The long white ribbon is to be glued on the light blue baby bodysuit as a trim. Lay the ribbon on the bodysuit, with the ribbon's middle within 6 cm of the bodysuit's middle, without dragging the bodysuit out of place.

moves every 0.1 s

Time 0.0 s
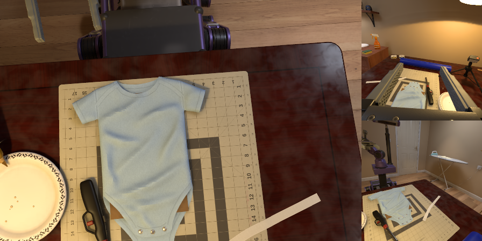C578 R459648317523511403403500477080e405627456

R500500500500500500480
R508500499502499501500
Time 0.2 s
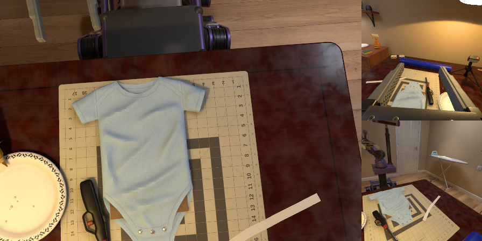C578 R459649317523512403403500476069e405627456

R521501498506496503500
R535502497510494505500
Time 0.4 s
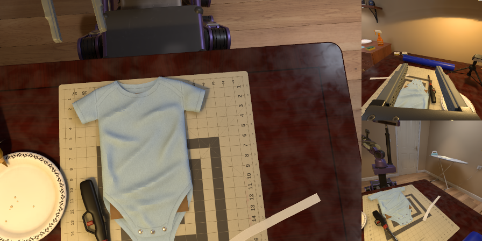C578 R465649316527518405404498473060e409622454

R543501496512493506500
R549502496514491507500
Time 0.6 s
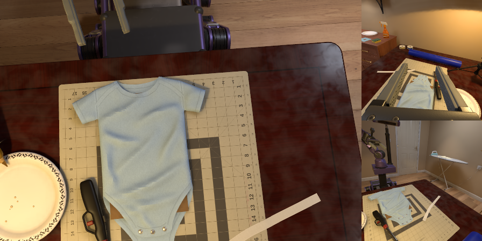C578 R475649315531529409406496467060e419610452

R549503496514491507500
R550504495514491507500
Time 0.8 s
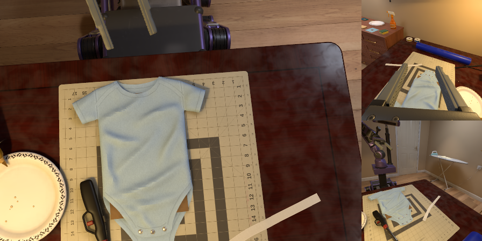C578 R486650315535540415408496460060e434599449

R551506494514490507500
R538506496510492505500e543483483
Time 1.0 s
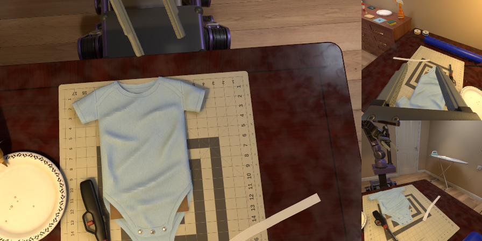C578 R497651313538550423412495453060e449592444

R516503499e512496491
Re495501498
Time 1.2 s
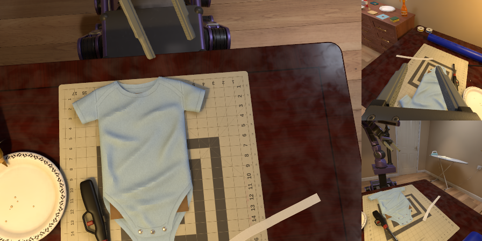C578 R499652313539552424412496452060e453591442

R512503498503498502500e504498491
R533509493508493505500e526493477
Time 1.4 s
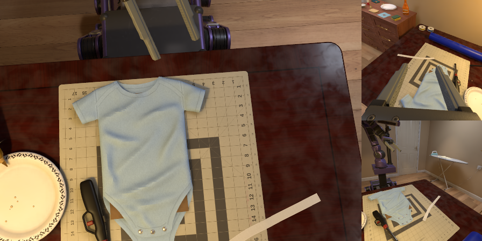C578 R503653312540556427414496449060e453590440

R536510492508493505500e531493476
R519505496504497502500e513497487
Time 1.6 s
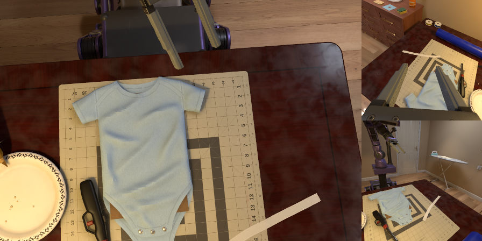C578 R510655310541561432416496445060e461589435

R503500500501499500500e497500495
R504502498501498500500e498501494
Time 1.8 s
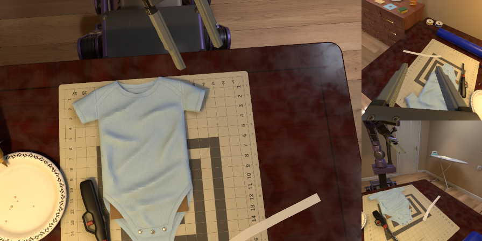C578 R510655310542561433417496445060e460589434

R520511493504496502500e521498484
R533517489507493504497e556495478
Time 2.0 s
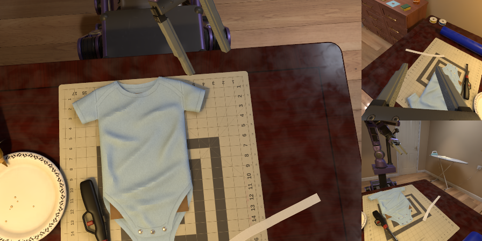C578 R516658308543565437419497441060e464588430

R538519487506492504500e582499478
R536519485504492502500e581507478
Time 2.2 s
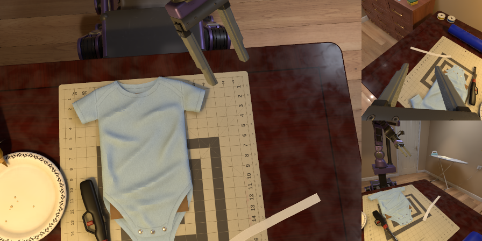C578 R524662306545569443423497436057e482588425

R534524482504493502500
R536528480504492501500
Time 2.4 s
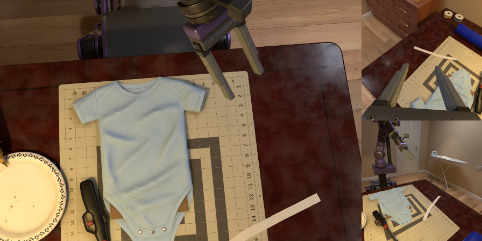C578 R531667301547571448427498432057e497591419

R537532479504492501500
R534535477503492500500
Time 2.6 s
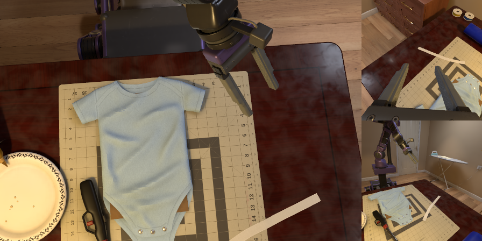C578 R539675296550573453431500427057e508596411

R533535478501492500497
R529536476500493499500
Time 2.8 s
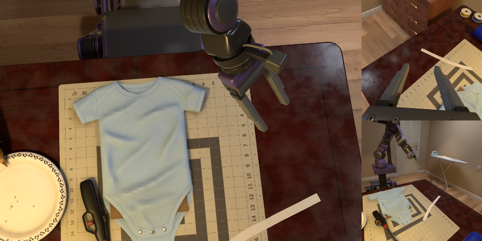C578 R547683291553573457436501423054e514602402

R528537475499493498500e522531464
R525538474498493498500
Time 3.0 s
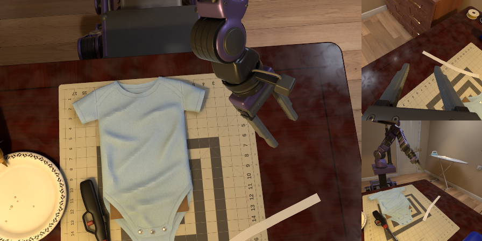C578 R552691285556572460440501420054e519609394

R525539475498493498500
R523538474498494497500
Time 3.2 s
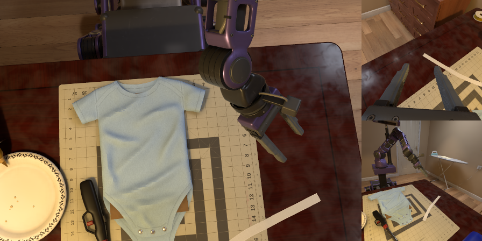C578 R558700279559571462445501417054e522617386

R524538475498494497496
R524538475498494498500e508541469
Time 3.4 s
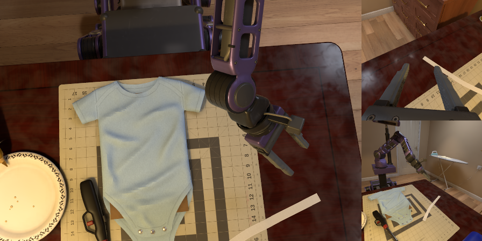C578 R563709274562569464449501414050e523625378

R524539474498495498495e507545470
R524539475498495498500
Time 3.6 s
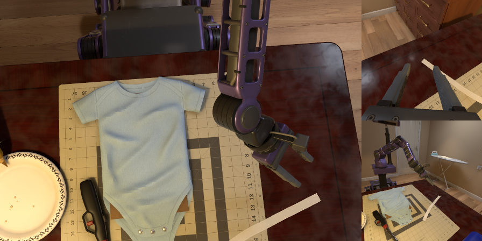C578 R568718268565568466452501412049e525635371

R523540475498495498500
R523540475498495498500
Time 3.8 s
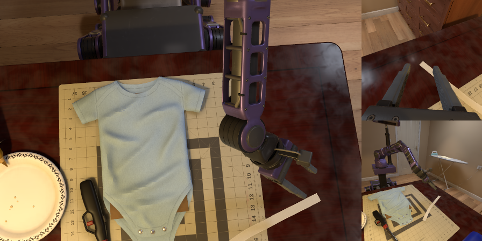C578 R573727262567567468456501410049e524646365

R521538476498496498500
R518533480
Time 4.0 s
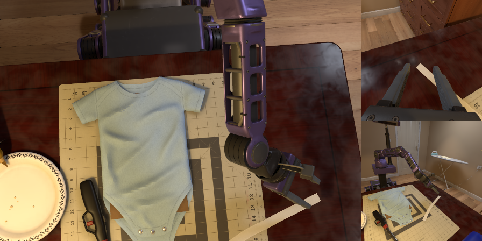C578 R578735258569566469459500409049e522658359

R515528485
R512521489
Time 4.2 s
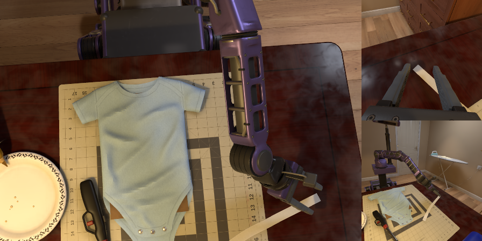C578 R581741255569566469459500409049e520669356

R507513492
hold
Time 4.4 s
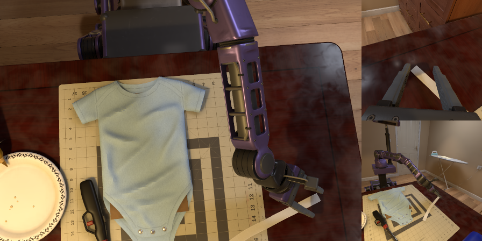C578 R582743253569566469459500409049e519675355

R500501499
hold
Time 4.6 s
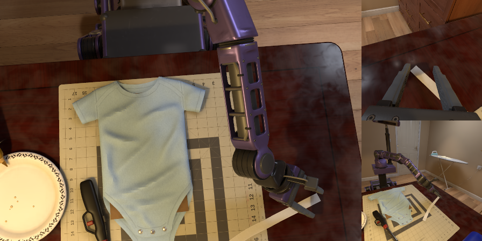C578 R582743253569566469459500409049e519675355

hold
R500500500
R500502501
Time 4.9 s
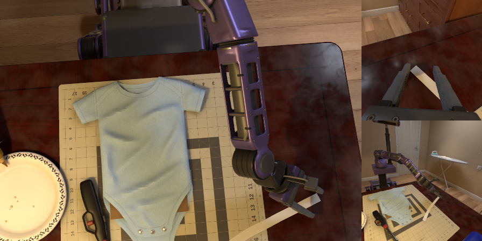C578 R582743253569566469459500409049e519675355

R499504502
R499504503500499500500
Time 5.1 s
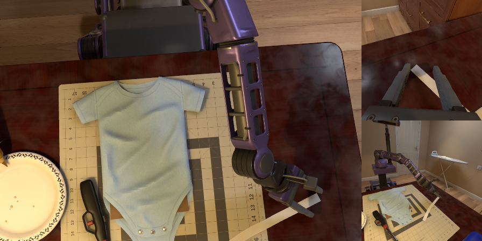C578 R582744254569566469459500409049e519675355

R499504502
R499505501
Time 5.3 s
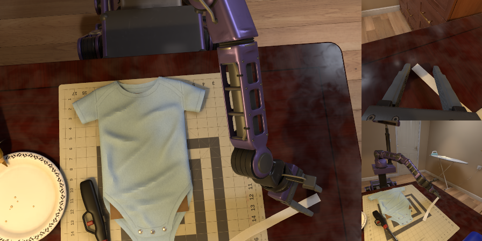C578 R582745254569566469459500409049e519675355

R499506500
R500506500
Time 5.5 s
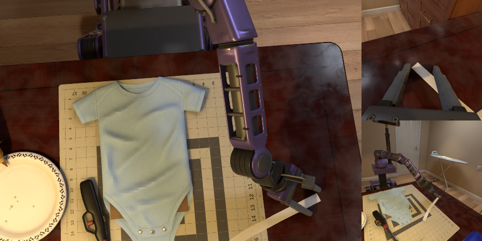C578 R581746254569566469459500409049e519676355

R500506500
R500500500
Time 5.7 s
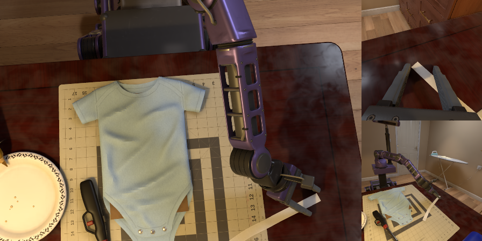C578 R581747254569565469459500409049e519676355

hold
hold
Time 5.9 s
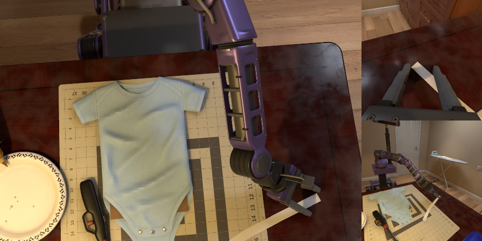C578 R581747254569566469459500409049e519676355

hold
hold
hold
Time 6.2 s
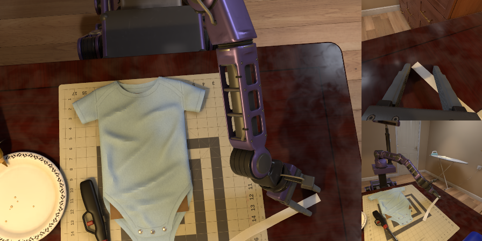C578 R581747254569566469459500409049e519676355

R500500500500500500460
R500500500500500500460
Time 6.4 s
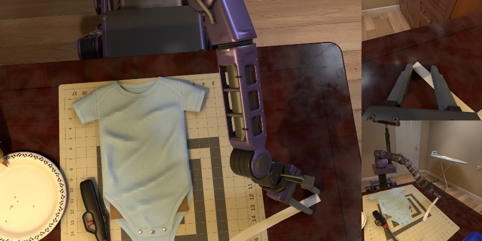C578 R581747254569566469459500409032e519676355

R500500500500500500460
hold
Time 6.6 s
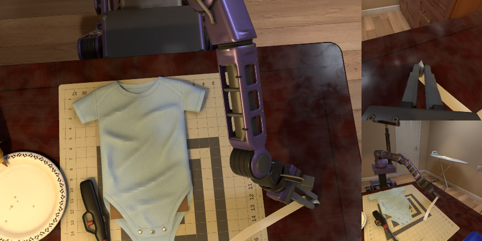C578 R581747254569566469459500409004e519676355

hold
hold
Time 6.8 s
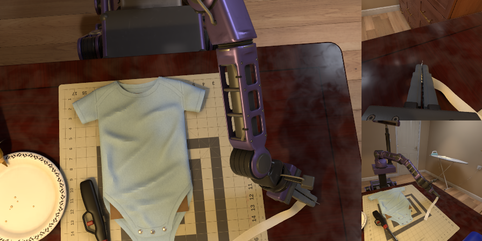C578 R581747254569566469459500409002e519676355

R500497500
R499490499
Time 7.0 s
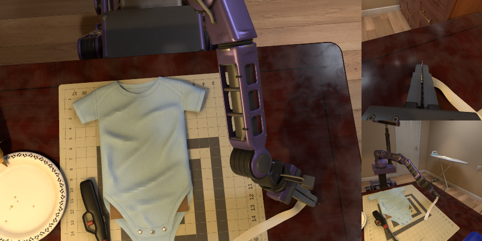C578 R581746254569566469459500409002e519676355

R497481498
R493474497
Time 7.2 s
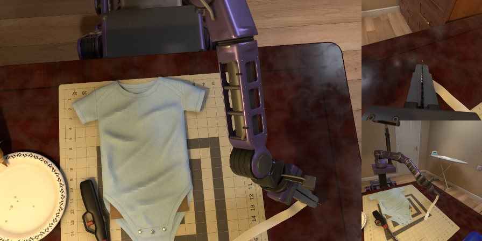C578 R580741254569566469459500409002e519673355

R493474497
R496486498
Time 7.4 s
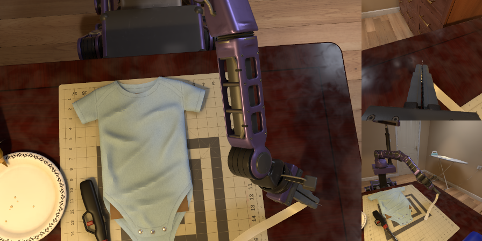C578 R579736253569566469459500409002e518669355

R499496499
hold
hold
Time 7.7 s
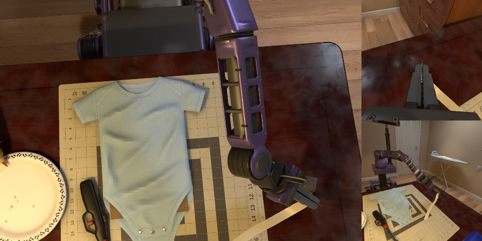C578 R579735253569566469459500409002e518668355

R492491498500501500500
R483480496
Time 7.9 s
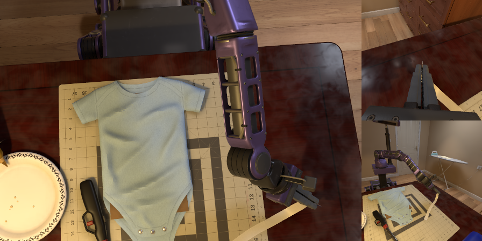C578 R577734253569566469459500409002e518666355

R475469494501501501500
R470464492501502502500
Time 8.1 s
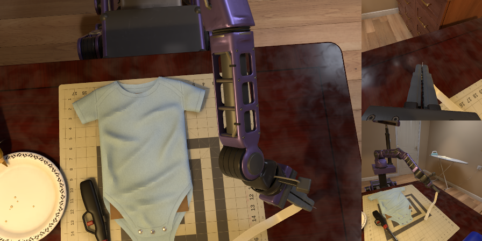C578 R572727251568566468458500409002e516661355

R467460492501502502500e491477501
R466460492501502501500
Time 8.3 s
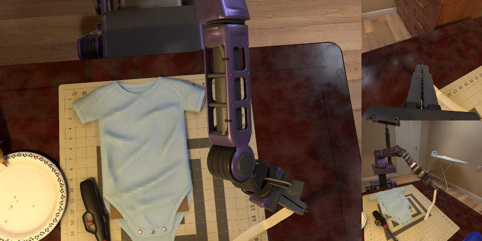C578 R565718250566567468456500410002e514656355

R466462492501502501500
R463462492501502501500
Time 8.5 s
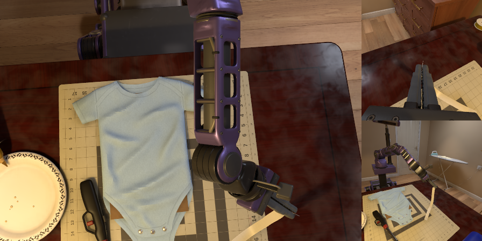C578 R557710248566568467455500411002e511651355

R462465492501502501500
R460466491501503501500
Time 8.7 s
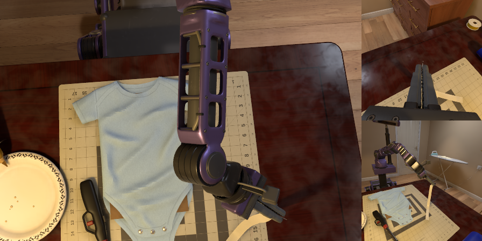C578 R548702246564569467453501412002e506648355

R458469491500503501500
R456473492500503501500
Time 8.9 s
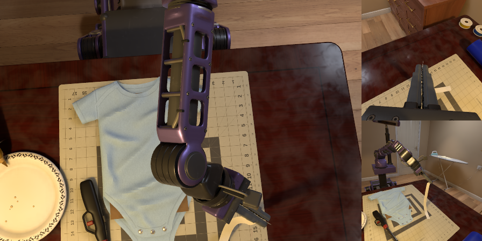C578 R539695244563569465451500413002e502645354

R454477493501503501500
R451482493501503501500e477499495
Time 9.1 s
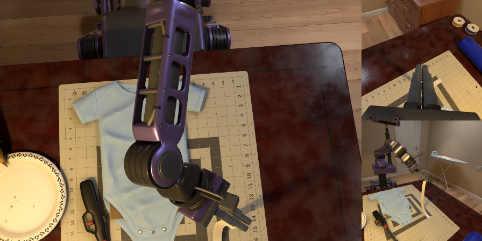C578 R529690243562570464449501414002e496644354

R449486494500503501500e478500496
R450490495500503501500e475500496
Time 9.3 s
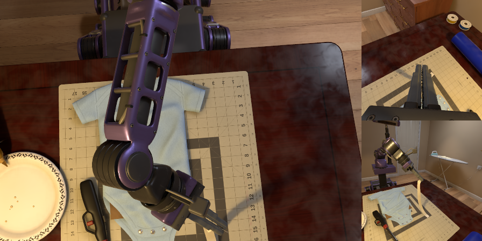C578 R517686242560571463447500415002e491643353

R448492496501502501500e471504496
R447495499501501501500
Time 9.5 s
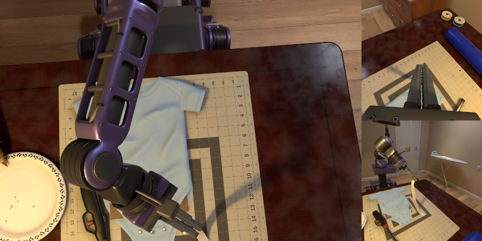C578 R506684241559571462446500416002e485644351

R451505508501500501500
R456512518501500502500
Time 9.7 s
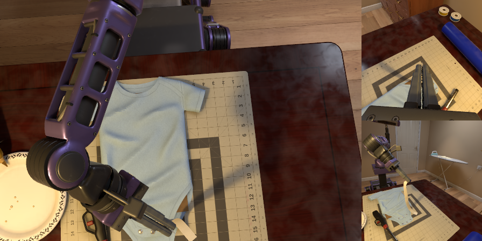C578 R494685243558572462446501416002e480643351

R467518529501499502500
R476523539501498503500
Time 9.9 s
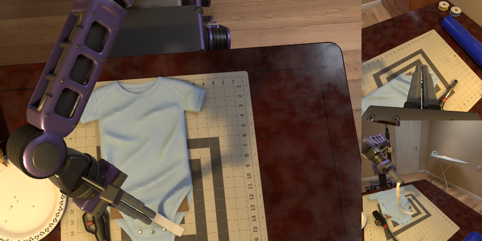C578 R487689249558573463446500416002e482637354

R487527544502497503500e519472518
R495528545502497503500e519478516
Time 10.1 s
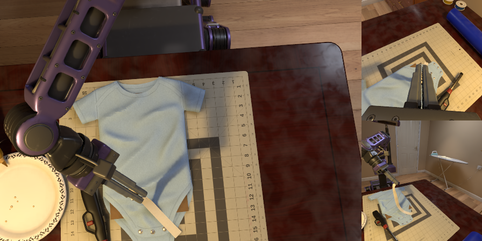C578 R484694259557574465448500415002e486630358

R497530544502497502500e516482515
R497531544502496502500
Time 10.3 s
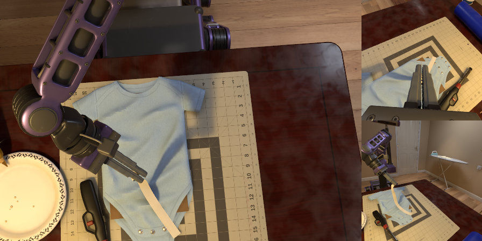C578 R483701268557575466449500414002e489626362

R498534543502496502500
R498534541501497502500
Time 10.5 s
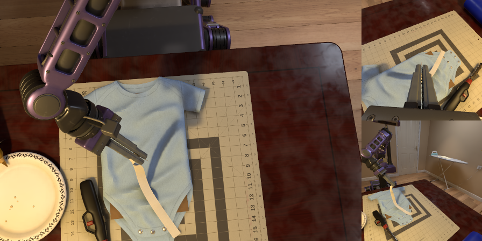C578 R483708278557576469452500412002e491623364

R497535541501497502500
R496536540502496502500e505499502
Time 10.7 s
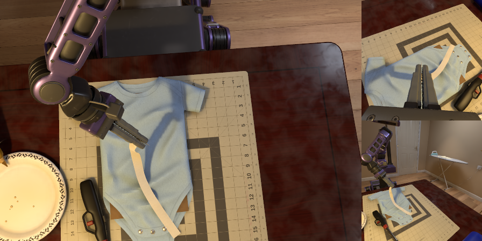C578 R482716287557577470454500411002e492621366

R497537538502496502500e505503498
R497537538501497502500e502504497
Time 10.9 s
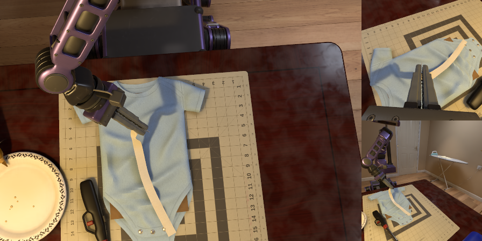C578 R482724296557578473457500410002e493622366

R496533534501497501500e500505496
R496530529501497501500
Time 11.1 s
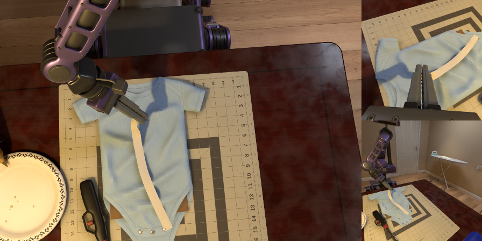C578 R481732304556578474459500409002e493623365

R498525524501498501500
R498520520500498501500
